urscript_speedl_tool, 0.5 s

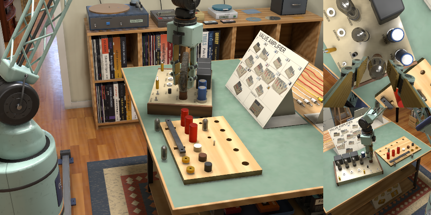R 89 676 1588, 0 100 0, 79 0 -61, 55. Camera 809, 0 45 89, 100 0 0

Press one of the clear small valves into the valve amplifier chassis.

speedl(in_tool([-0.010, 0.000, -0.149, 0.00, 0.00, 0.00]), a=5)
rq_move(176)
